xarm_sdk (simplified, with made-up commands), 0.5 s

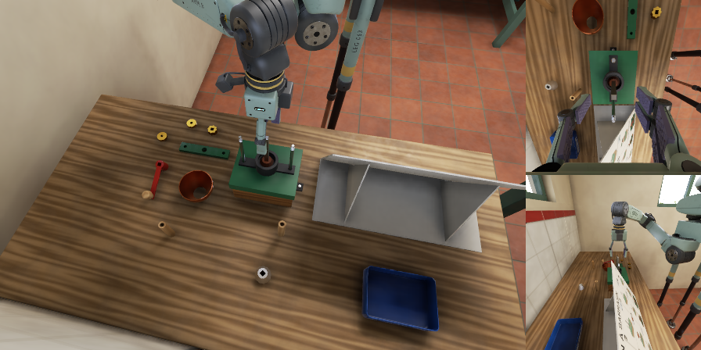R 581 -61 237, 0 0 -100, -100 3 0, 72. Base. Camera 932 11 725, -45 -11 -89, -19 98 -2
arm.set_servo_cartesian([581.1, -60.7, 237.1, 179.8, -0.1, -91.5])
arm.set_gripper_position(512)
base.move(0.0, 0.0, 0.0)

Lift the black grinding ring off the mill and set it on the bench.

arm.set_servo_cartesian([580.0, -60.8, 156.6, 180.1, 0.1, -91.5])
base.move(-0.1, 0.0, 0.0)
